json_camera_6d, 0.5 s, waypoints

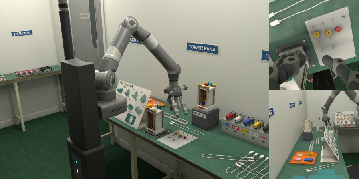R 261 134 1816, 3 95 30, 31 28 -91, 31, tips 0 -28 176, 30 123 158, 0 26 178, -30 124 157. Base. Camera 881, -4 -95 -31
{"arm": {"position": [0.261, 0.134, 1.816], "rotation": [0.951, -0.123, 0.282, 0.306, 0.277, -0.911], "gripper": 0.031, "thumb": [0.000, -0.028, 0.176], "index": [0.030, 0.123, 0.158], "middle": [0.000, 0.026, 0.178], "ring": [-0.030, 0.124, 0.157]}, "base": [0.000, 0.000, 0.000]}

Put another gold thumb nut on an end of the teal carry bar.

{"arm": {"position": [0.285, 0.255, 1.850], "rotation": [0.594, -0.271, 0.757, 0.803, 0.150, -0.576], "gripper": 0.031, "thumb": [0.000, -0.028, 0.176], "index": [0.030, 0.125, 0.156], "middle": [0.000, 0.026, 0.178], "ring": [-0.030, 0.124, 0.157]}, "base": [0.000, 0.000, 0.000]}
